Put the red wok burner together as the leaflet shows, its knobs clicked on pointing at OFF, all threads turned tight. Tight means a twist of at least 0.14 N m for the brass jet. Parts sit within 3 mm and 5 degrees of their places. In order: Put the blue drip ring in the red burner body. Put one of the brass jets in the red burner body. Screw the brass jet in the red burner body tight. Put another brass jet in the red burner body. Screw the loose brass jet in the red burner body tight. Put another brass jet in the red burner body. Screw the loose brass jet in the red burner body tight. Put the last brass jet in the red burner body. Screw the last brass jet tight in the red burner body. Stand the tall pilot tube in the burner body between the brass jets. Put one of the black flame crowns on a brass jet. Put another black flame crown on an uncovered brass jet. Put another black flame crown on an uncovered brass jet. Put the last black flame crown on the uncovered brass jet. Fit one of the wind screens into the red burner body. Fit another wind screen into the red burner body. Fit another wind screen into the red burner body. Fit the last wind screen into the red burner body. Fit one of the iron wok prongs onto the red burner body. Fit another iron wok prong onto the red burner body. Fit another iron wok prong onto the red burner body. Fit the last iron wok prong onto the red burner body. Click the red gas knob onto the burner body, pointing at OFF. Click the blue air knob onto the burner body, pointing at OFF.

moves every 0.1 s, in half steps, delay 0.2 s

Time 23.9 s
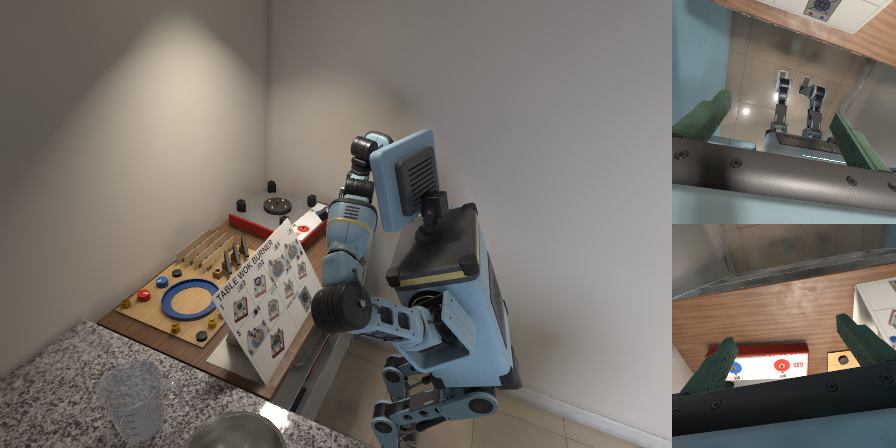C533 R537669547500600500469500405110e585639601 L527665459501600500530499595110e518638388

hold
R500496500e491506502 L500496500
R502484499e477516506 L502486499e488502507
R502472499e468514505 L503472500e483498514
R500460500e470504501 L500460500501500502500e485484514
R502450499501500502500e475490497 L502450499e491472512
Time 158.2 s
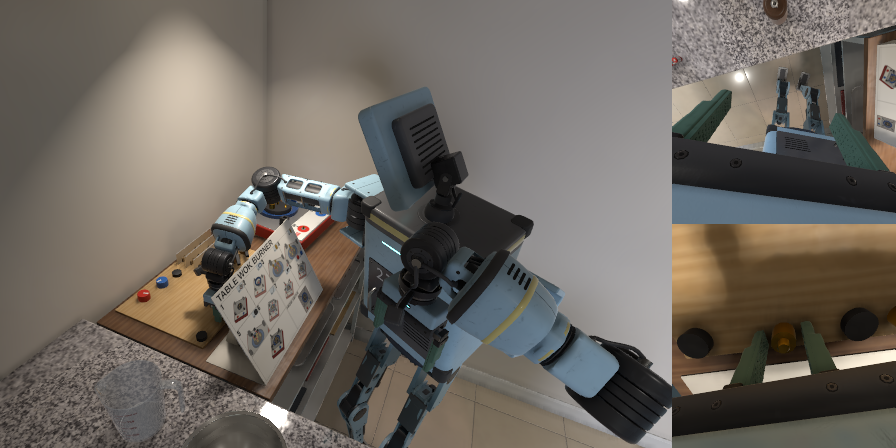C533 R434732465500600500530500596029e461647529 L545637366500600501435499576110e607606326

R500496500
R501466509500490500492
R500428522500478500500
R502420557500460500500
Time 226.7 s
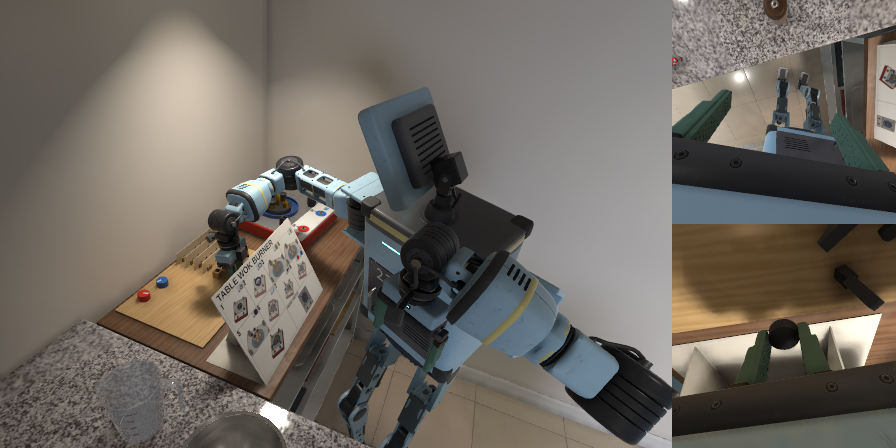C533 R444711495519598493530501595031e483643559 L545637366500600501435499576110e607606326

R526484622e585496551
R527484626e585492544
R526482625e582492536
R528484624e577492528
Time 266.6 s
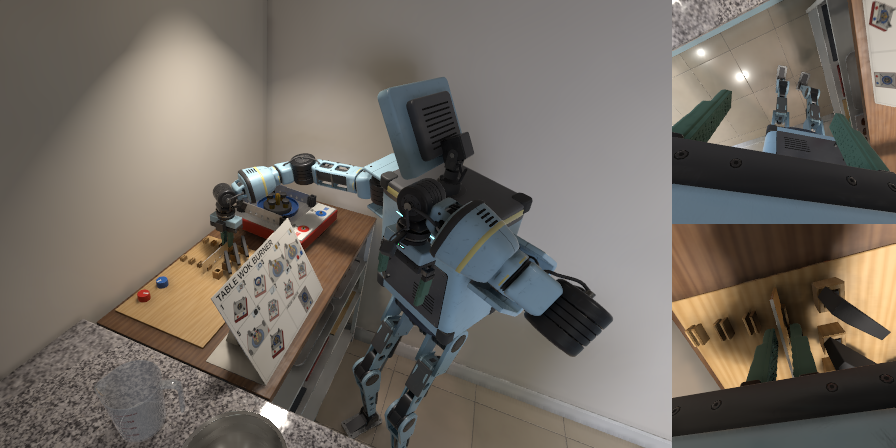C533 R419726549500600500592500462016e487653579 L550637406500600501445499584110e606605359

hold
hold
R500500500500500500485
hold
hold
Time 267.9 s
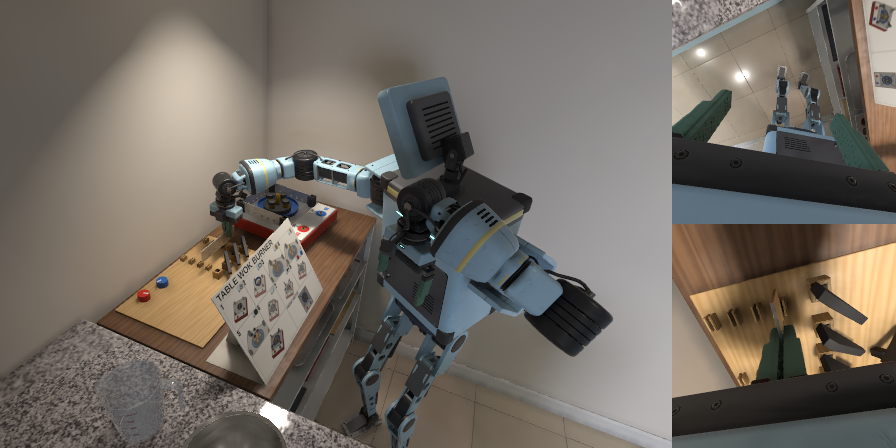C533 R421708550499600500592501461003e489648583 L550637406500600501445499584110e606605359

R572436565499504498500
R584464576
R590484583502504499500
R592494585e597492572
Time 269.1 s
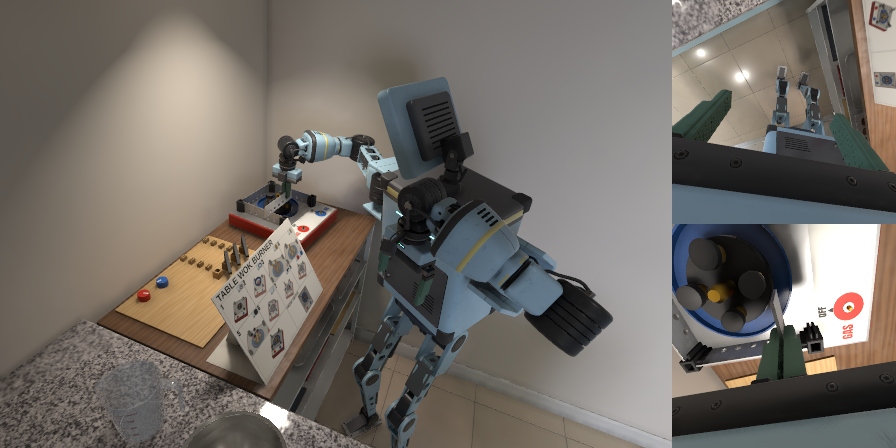C533 R476692599500600501589500455003e549642619 L550637406500600501445499584110e606606359

R565512560500502500500e577502500
R547526542e553504497
R521518521500502500500
R505508506
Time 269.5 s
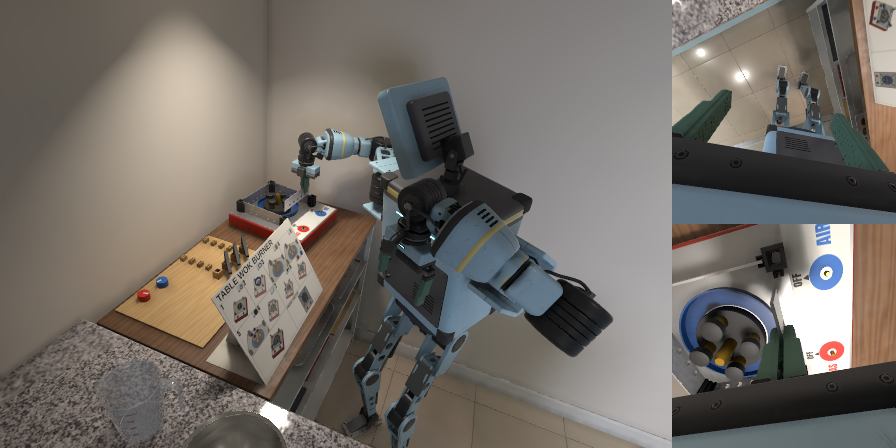C533 R490695612500600500588500453003e566642619 L550637406500600501445499584110e606605359

hold
hold
R500512500
R500524500497498500500
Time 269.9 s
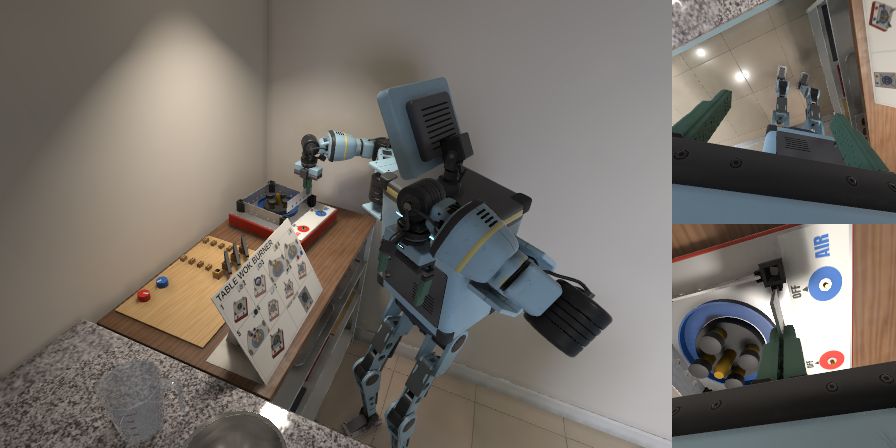C533 R491696613500600500588500453003e567643619 L550637406500600501445499584110e606606359

R500522500
R500516500
R500516500
R500514500
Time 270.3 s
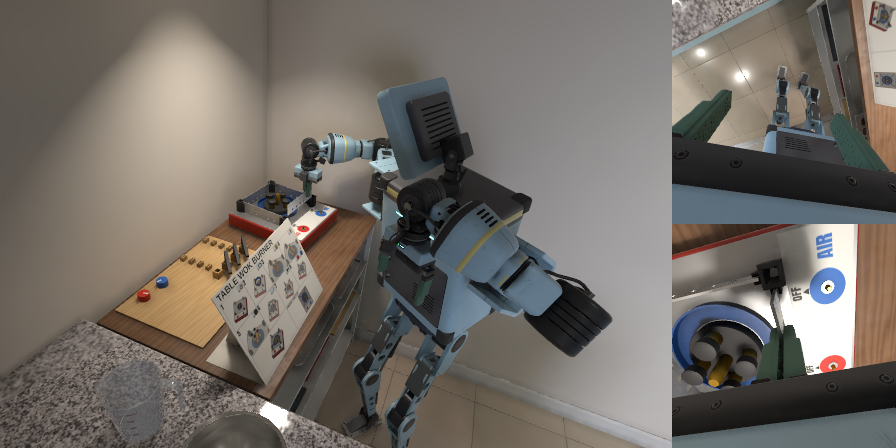C533 R491700613500600499589500454003e567643619 L550637406500600501445499584110e606606359

R499508498
hold
hold
hold
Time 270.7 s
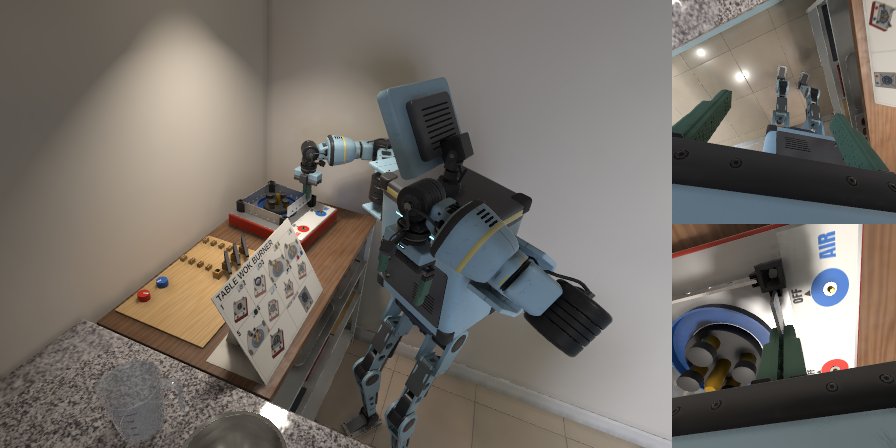C533 R491702613500600499589500454003e567644619 L550637406500600501445499584110e606606359

R500516500e500510500
R500532500e500514500
R501538502e497512500
R501536502e497508500
R500528500e497506500
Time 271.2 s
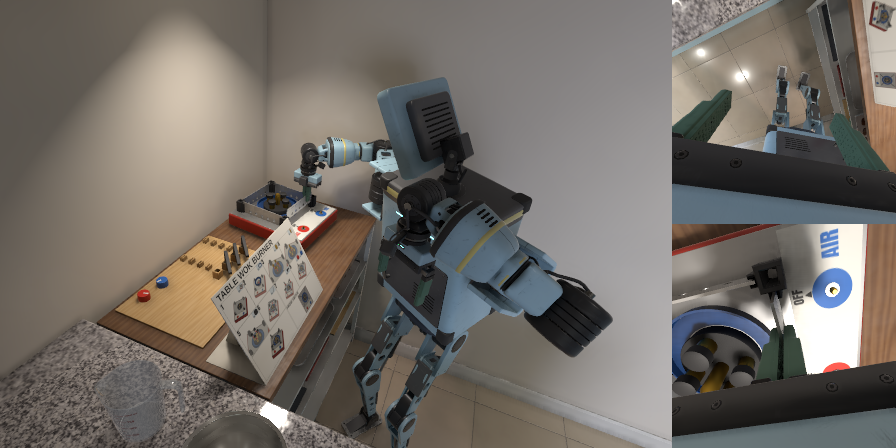C533 R491707613500600499589500454003e567646619 L550637406500600501445499584110e606606359

R500518500e497504500
R500508500e500502500
Re500502500
hold
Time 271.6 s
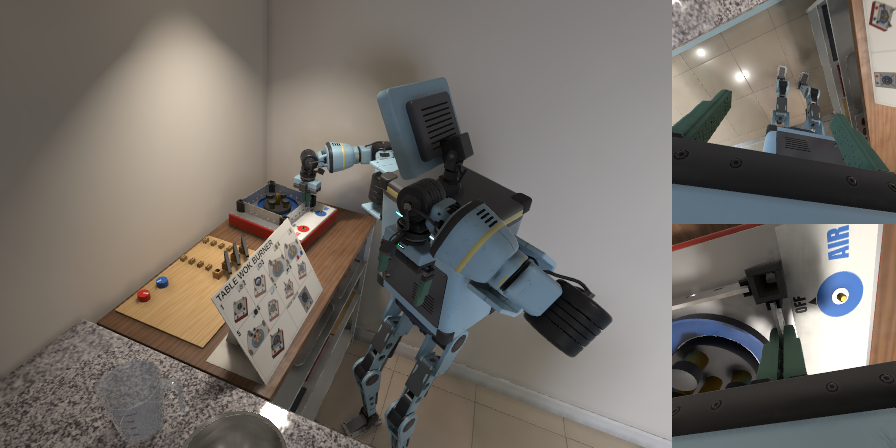C533 R491712613500600499589500454003e566646619 L550637406500600501445499584110e606606359

hold
hold
R500500500
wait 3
R500500500500500500523
hold
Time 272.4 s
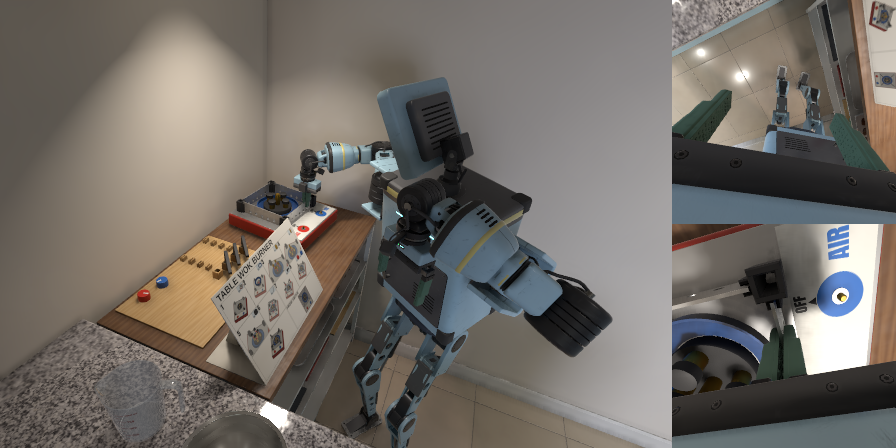C533 R491712613500600499589500454003e566646619 L550637406500600501445499584110e606606359

hold
hold
R500498500
R500474500
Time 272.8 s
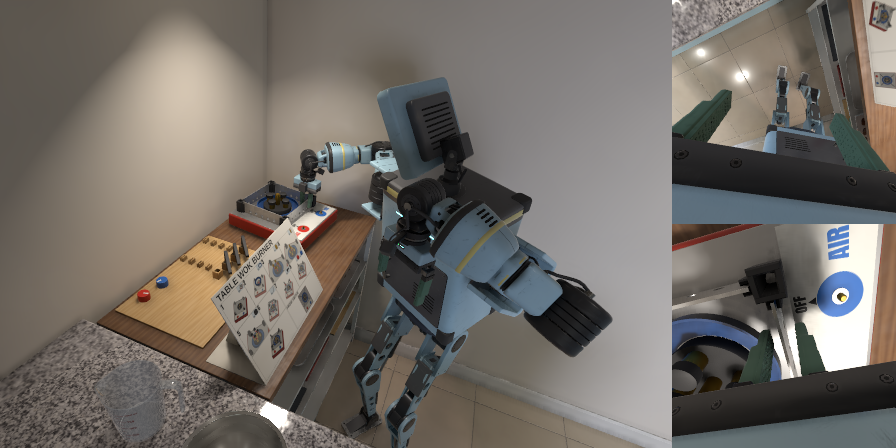C533 R491712613500600499589499454026e566646619 L550637406500600501445499584110e606606359

R499444498
R483442475502494499500e481486503
R464458444506484498500e450492504
R442480418507476496500e419494501
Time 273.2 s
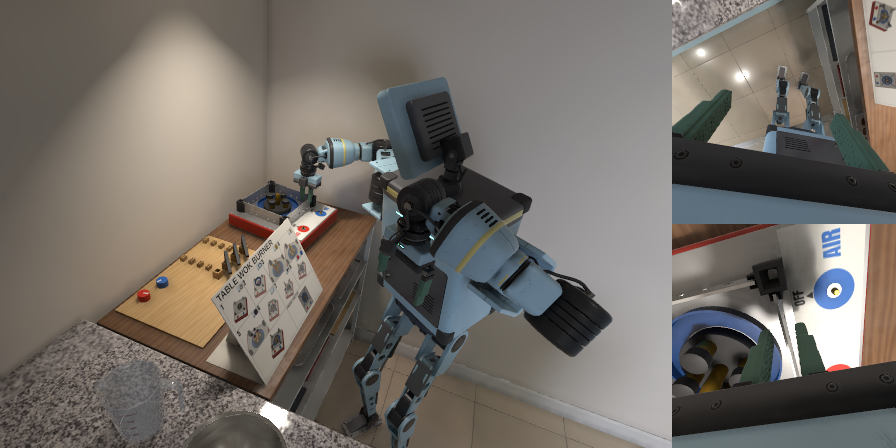C533 R490703611500600500589500455026e565644619 L550637406500600501445499584110e606605359

R431498401509472495500e397494497
R428506396509472498500e383496487
R428506396509472498500e382498480
R429506397510472499500e380500469
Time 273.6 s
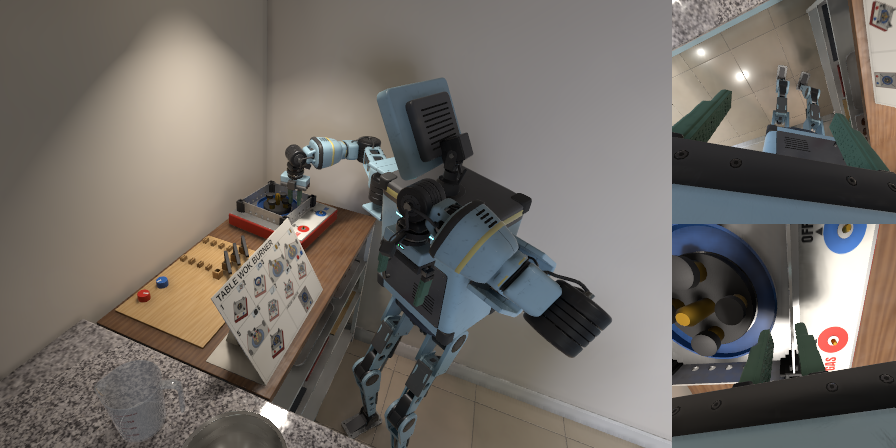C533 R476701591502600507596500473026e544643618 L550637406500600501445499584110e606606359

R428506396510470499500e382502459
R428508396510470499500e383504448
R427506394508472501500
R427506397508472501500
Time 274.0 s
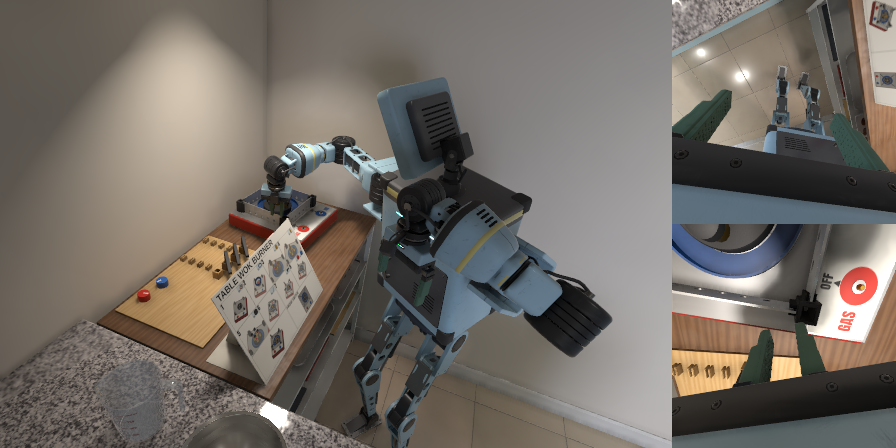C533 R460702568501599515600500496026e517643609 L550637406500600501445499584110e606605359

R427506397510470502500
R427506397510470502500
R427504397510472502500e418504405
R428504398508472503500e428500401
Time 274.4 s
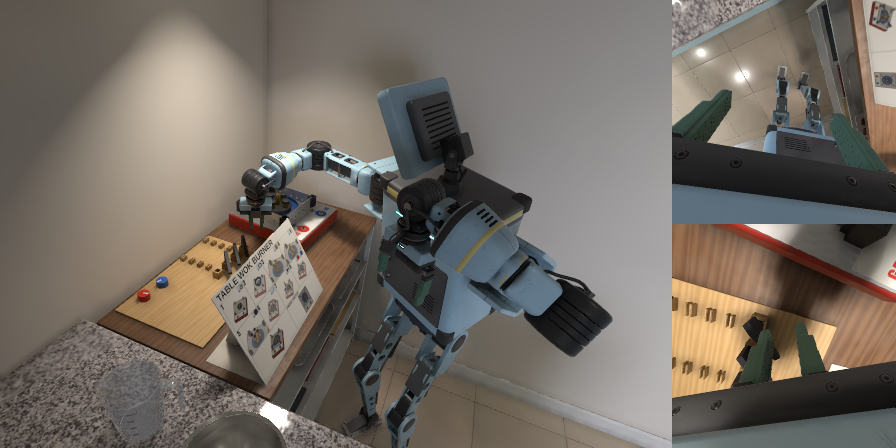C533 R443703545497598522598499518026e495645591 L550637406500600501445499584110e606605359

R431504401508472506500
R443516419507478505500
R460532442505484503500
R478528471
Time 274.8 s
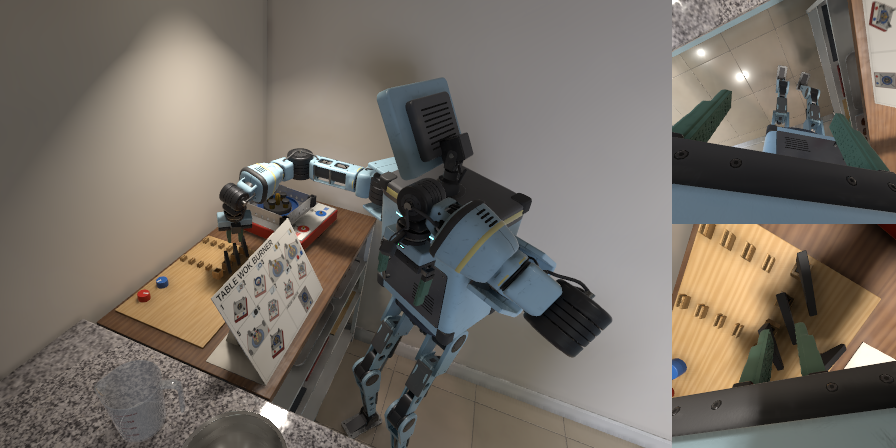C533 R428705525490596526593500536026e481646570 L550637406500600501445499584110e606606359

R491512492
R498500501498498501500
hold
R501500502500500500500
